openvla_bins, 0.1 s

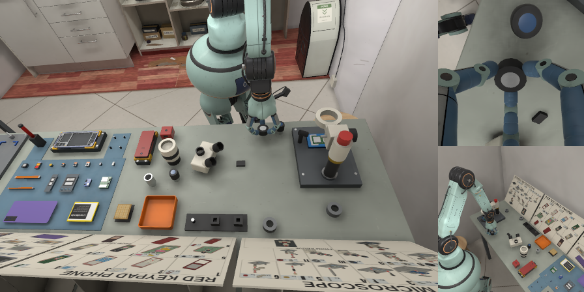R 151 -61 845, 17 60 78, -6 80 -60, 32, tips 0 -25 146, 21 11 146, -20 12 146. Base. Camera 1514, -13 -60 -79

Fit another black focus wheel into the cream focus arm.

130 128 118 126 137 117 31 128 128 128 128 128 128 128 128 128 128 128 128
